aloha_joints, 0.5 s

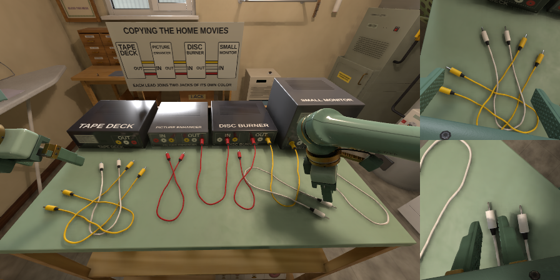R joints 99 54 -99 112 140 -139 -125, 414 -327 49, -24 -38 -89, -84 54 0, 22. L joints 136 88 -110 134 -127 98 -164, 426 366 171, 43 -1 -90, -1 -100 1, 110. Torso joints 270. Base. Head 0 41. Camera 179 0 452, 75 0 -66, 0 -100 0
[2.374, 1.542, -1.924, 2.339, -2.213, 1.719, -2.868, 1.00, 1.732, 0.938, -1.721, 1.959, 2.436, -2.423, -2.185, 0.20, 0.270, 0.000, 0.000, 0.000, 0.000, 0.722]

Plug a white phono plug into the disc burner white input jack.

[2.374, 1.541, -1.924, 2.339, -2.213, 1.719, -2.868, 1.00, 1.618, 0.953, -1.688, 1.950, 2.306, -2.358, -2.216, 0.20, 0.270, 0.000, 0.000, 0.000, -0.001, 0.722]
